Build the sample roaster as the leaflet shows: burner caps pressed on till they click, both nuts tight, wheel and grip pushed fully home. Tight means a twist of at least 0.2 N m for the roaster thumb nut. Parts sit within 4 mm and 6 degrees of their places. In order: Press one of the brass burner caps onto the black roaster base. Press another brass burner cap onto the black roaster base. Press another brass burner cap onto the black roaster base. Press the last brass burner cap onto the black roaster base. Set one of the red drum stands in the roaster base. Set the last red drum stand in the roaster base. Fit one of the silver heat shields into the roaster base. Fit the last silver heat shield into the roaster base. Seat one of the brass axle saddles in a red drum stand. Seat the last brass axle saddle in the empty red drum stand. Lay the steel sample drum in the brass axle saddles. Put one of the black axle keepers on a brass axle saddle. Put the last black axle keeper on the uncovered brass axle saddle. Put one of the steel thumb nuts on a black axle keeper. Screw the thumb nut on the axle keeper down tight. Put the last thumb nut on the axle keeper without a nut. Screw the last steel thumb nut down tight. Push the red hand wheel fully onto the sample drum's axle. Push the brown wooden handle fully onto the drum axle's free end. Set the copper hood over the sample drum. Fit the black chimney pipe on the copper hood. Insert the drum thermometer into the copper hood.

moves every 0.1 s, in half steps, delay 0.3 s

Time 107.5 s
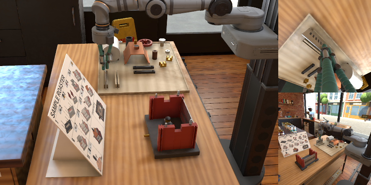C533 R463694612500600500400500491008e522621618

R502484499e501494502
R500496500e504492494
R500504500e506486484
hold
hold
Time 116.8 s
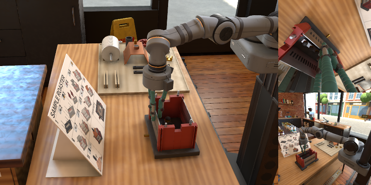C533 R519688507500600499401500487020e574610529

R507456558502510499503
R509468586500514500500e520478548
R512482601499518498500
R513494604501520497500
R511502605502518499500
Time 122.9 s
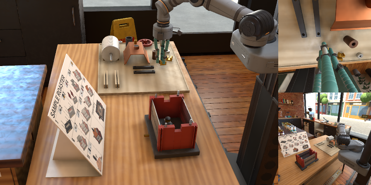C533 R536705652500600500429500571023e571606613

hold
hold
B500504500
B500515500
B500531500
B500544500
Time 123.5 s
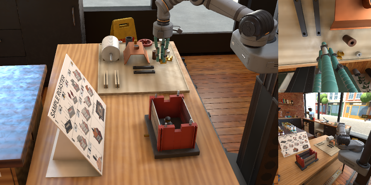C533 R536704652500600500429500571023e571605612

B500552500
B500553500
B500548500
B500538500
B500523500
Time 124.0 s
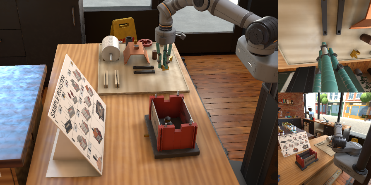C533 R538704628500600500429500571023e573605589

hold
hold
hold
hold
hold
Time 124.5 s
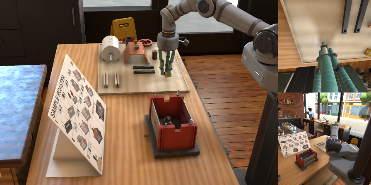C533 R539704618500600500429500571023e575605578

hold
hold
R501494502
R499486498
R499486498
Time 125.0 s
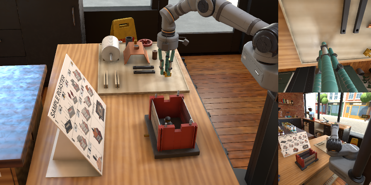C533 R539704618500600500429500571023e574605578

R500492500
hold
R500498500
R500498500
hold
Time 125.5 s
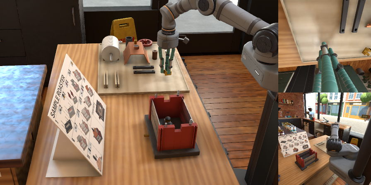C533 R539702618500600500429500571023e575603578

hold
B500508500
B500523500
B500539500
B500549500
B500554500
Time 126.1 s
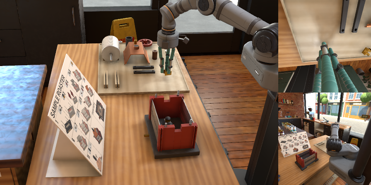C533 R540702616500600499429501571023e575603574

B500554500
B500547500
B500536500
B500521500
hold
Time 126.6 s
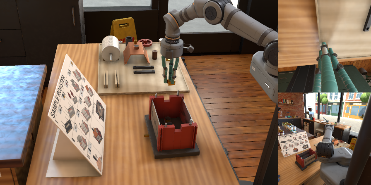C533 R542701588500600500429500571023e578603546

hold
hold
hold
hold
hold
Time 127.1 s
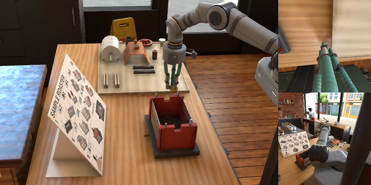C533 R543701581500600500429500571023e578603541

hold
R500484500
R500462496
R500436487
R500420476498502501500
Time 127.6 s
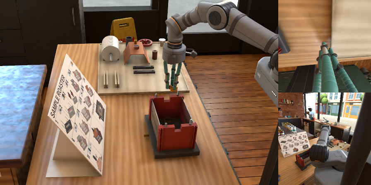C533 R543701580500600500429500571023e578602540

R497416460496502502500
R495420443495502503500
R496432425495502503500e527452450
R494444412495504503500e529462444
R495458405493504503500
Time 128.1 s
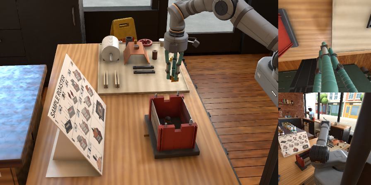C533 R542682573498600499430499572023e583587533

R495470403493504503500
R493480400491504504500
R492486398491504504500
R493492400494504505500
R495496399494506505500
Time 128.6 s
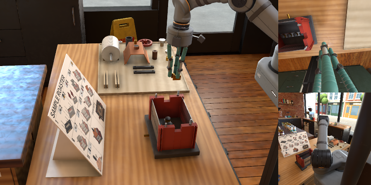C533 R541669548493600494433500574023e591578518

R494498397492506506500e519472456
R494498397492504506500e513472457
R493498400494504505500e513478457
R495500399493504503500e511482457
R495502399491504504500
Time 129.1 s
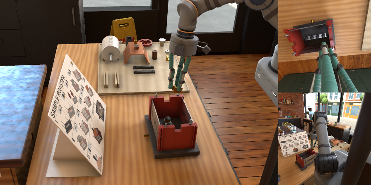C533 R539668523488599488436501577023e596572508

R494506401492504506500
R494512417494504505500e506494466
R497520437495502504500
R497526466
R500528491
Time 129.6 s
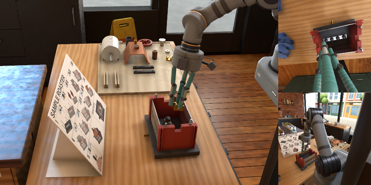C533 R537669492482597482440504580023e600568494

R501520502
R499510503
R500504500
R500502500
hold
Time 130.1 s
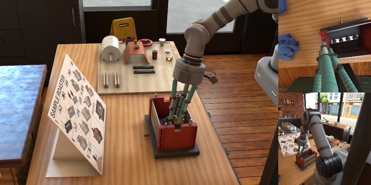C533 R537675486481596480440504580023e598570493

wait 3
R503502501
R504504503
R501506502
R500508500
R501506497
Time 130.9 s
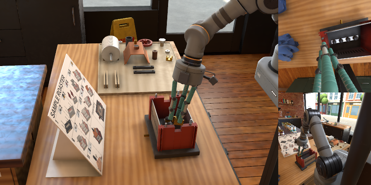C533 R537676486481596481440504580023e598571493

R502504495502502499500
R503502496507502501500e499490487
R503504496512500501500
R504506498513500499500
R501504497514500496500
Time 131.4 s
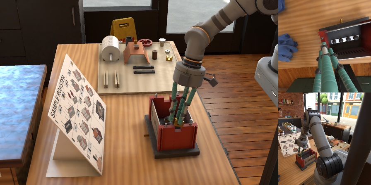C533 R537678486481596482440503580024e597570492

R501506497514498491500
R497508499514498487500
R497512499512500488500
R498512501507500492500
R498504501503500496500
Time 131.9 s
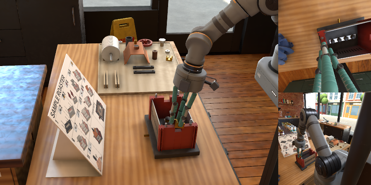C533 R537679485485599494440496580024e594571486

hold
hold
hold
Re492488497
hold
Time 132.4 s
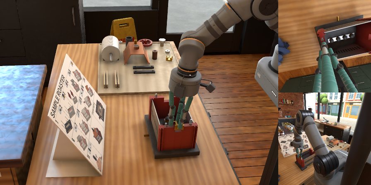C533 R537681485491600499440495579023e591572485

hold
hold
Re473464504
Re463456506
R499500503e471474509
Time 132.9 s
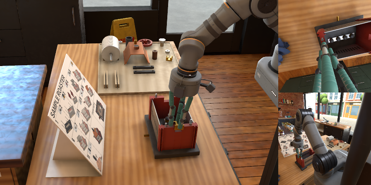C533 R537681485491600499439495579023e589571485

Re477484508
Re484484508
Re484488508
Re483486510
Re483486510
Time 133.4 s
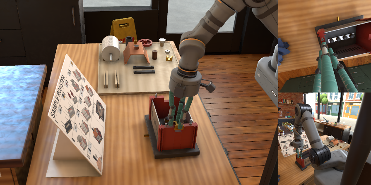C533 R537681485490599499439495579024e582563486

Re485486511
Re485490511
R499498503502500499500e485492511
Re485492511
R500500504
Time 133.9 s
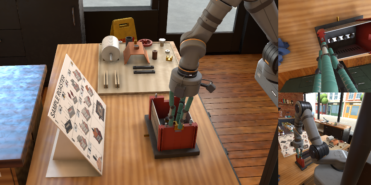C533 R537681485490599499439495579024e578559489

Re489494514
hold
Re490496516
R500500504502500499509
R500500504501500506500e500494509
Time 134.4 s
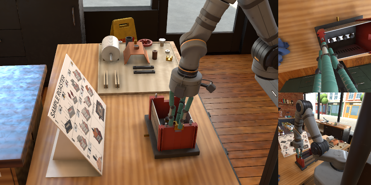C533 R537681484490599499439495579024e575558492

R500502504499500516500e512492501
R498504505498500519500
R498504505500500515500
R497502504500500513500
R496504502500502513500
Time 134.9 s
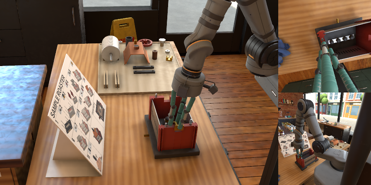C533 R537681485480598497440490579026e576556494

R499504503500502513500
R501502502499500516500
R501500502498500519500e558520486
R502502504500502518500
R502504504500502518505e540524495
